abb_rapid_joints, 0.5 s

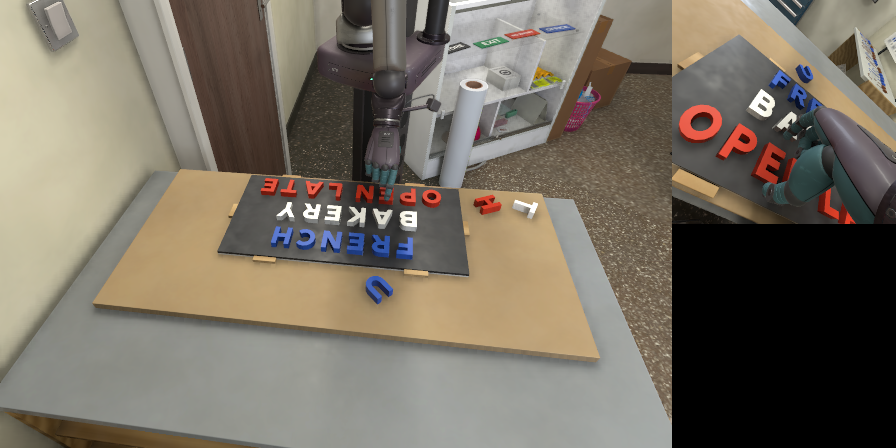R joints -34 44 8 137 24 -39 -8, 339 220 69, 0 0 -100, 92 38 0, 42, tips 15 7 125, 15 86 126, 6 43 72, -10 41 62, -22 40 56. Torso joints 778. Base. Camera 1029 491 682, -60 -36 -71, -50 86 -2
MoveAbsJ [-33.7,44.1,8.4,136.6,23.8,-39.5,-8.3], vmax, fine, tool0;
g_MoveTo 42.3;
Set_thumb [15.0,7.3,124.6];
Set_index [15.1,86.0,125.8];
Set_middle [6.1,43.0,72.2];
Set_ring [-10.3,41.0,62.4];
Set_little [-22.0,39.7,55.8];
Set_torso [777.9];
Set_base [0.0,0.0,0.0];

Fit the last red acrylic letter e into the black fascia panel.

MoveAbsJ [-32.3,24.5,5.2,140.8,26.4,-23.8,-13.9], vmax, fine, tool0;
g_MoveTo 41.5;
Set_thumb [15.0,7.8,124.6];
Set_index [15.1,86.5,125.8];
Set_middle [6.1,44.0,74.3];
Set_ring [-10.3,40.8,65.3];
Set_little [-21.1,39.6,59.3];
Set_base [0.0,0.1,0.0];
